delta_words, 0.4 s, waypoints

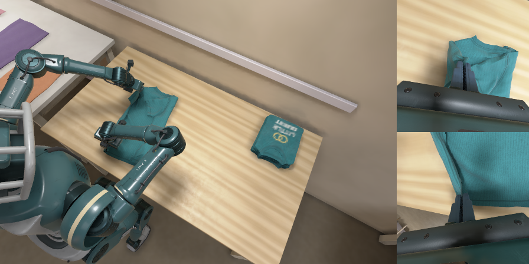R -401 994 449, -33 93 15, 86 36 -35, 3. L -278 930 743, 18 89 42, 91 2 -42, 3. Base. Camera 1844, 3 89 46, 100 -3 0

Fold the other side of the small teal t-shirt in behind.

R right 15 down 6 near 6 tipaway 2 tipleft 5 open 2 L right 39 down 15 near 17 tipaway 6 cw 6 tipleft 4 open 3
